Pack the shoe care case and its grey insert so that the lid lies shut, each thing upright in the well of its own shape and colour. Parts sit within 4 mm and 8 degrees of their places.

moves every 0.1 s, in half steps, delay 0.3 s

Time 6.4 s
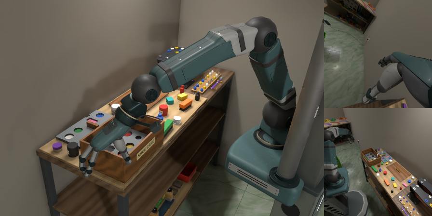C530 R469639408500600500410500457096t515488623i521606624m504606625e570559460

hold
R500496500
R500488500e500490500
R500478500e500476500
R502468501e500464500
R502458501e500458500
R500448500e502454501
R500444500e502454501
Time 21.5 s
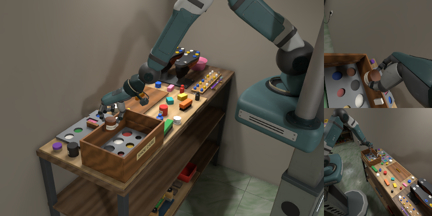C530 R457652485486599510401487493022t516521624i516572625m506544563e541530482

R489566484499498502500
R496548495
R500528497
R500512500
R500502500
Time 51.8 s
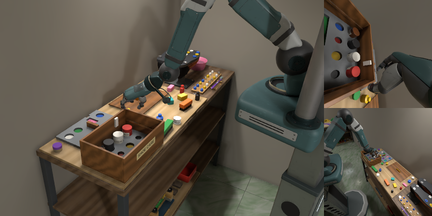C530 R476653519484590541402491481030t515516624i515577625m507544571e545528496

R570510573469554502500m500500501
R570526573469554502500
R567552568472552501500
R557576561476546502500
R542584544485532504500
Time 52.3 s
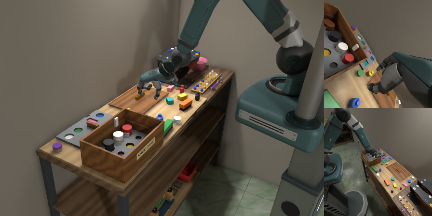C530 R493649535497598517404492528030t515516624i515577625m506544574e556519504

R525578526493518502500
R513560512497508500500
R505540506
R500520503
hold
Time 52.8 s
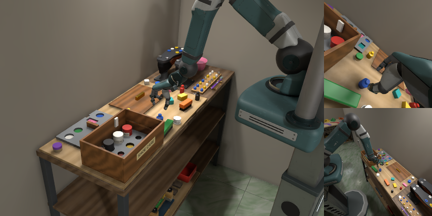C530 R504668545498600502417498556030t515516624i515577625m506544574e552530517

hold
hold
hold
R502516501t500505500i500495500
R503530500
R503536500i500495500
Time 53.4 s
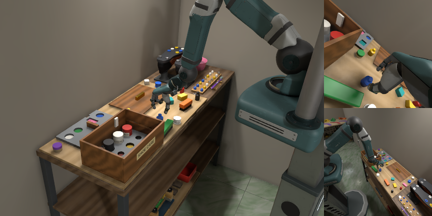C530 R504672546498600502418498557030t515516624i515577625m506544574e549535519

R500528500t500504500i500495500
R500516500t500504500
hold
Rt500501500i500498500
Rt501506499i501493499m500500499
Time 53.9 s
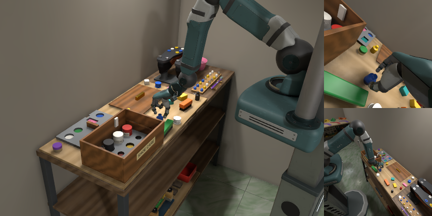C530 R505679546498600502418498557021t515521624i515571625m507544574e547540521

Rt500502500i500497500m499500500
Rt501507499i501493498m500500498
Rt499499500i499504500m500500501
hold
Rt499502501i499499501
Rt500503501i500497501
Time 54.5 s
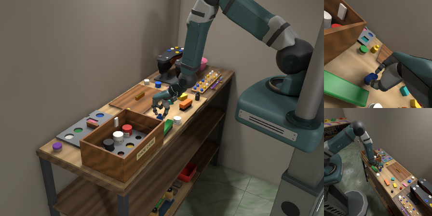C530 R505679546498600502418498557013t516527624i516565625m506544573e547541521

Rt500504500
Rt500505500i500495500
Rt500505500i500494500
Ri501494500
Rt500502500i501494500
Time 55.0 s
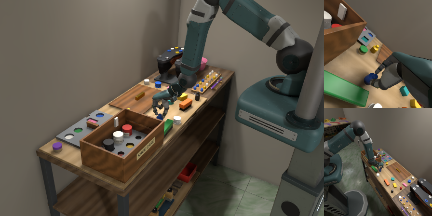C530 R505679546498600502418498557010t515529624i515564626m506543574e547541521

Rt500505498i501494498m500500499
Rt501511496i502489495m500500497
Rt502517494i503485493
R500496500m500500497
R500478500i502486495m500500497
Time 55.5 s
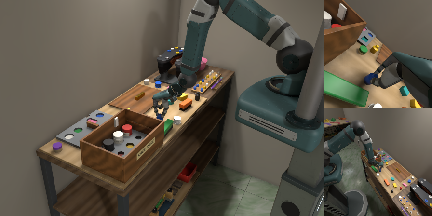C530 R505679546498600502418498557004t515532625i516559626m506544574e547541521

R498454496t502515495m500500497
R492422484500496500500m500500497
R484400471500492500500
R471396448500488500500i502485495m500500497
R461406428500482500500
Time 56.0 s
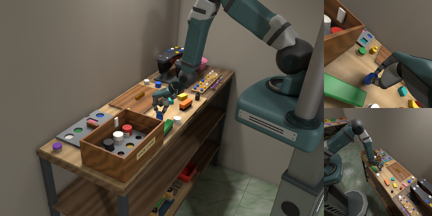C530 R504674546498600502418497557003t515534624i517559625m507544570e548537520

R447426410500476500500
R440446397498474499500m500500497
R436466389498472499500
R434478385500470500500
R431490383500470500500m500501498
